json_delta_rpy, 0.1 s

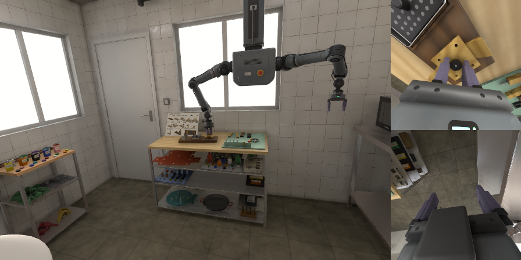R 100 -640 338, 0 0 -100, 0 -100 0, 94. L 177 460 74, 0 0 -100, 75 -66 0, 32. Base. Camera -1780 -101 655, 91 33 -25, 33 -94 -7

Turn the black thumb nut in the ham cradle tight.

{"left": {"position": {"x": -0.3, "y": -0.2, "z": 0.0}, "rotation": {"roll": 0.0, "pitch": 0.0, "yaw": 11.9}}}
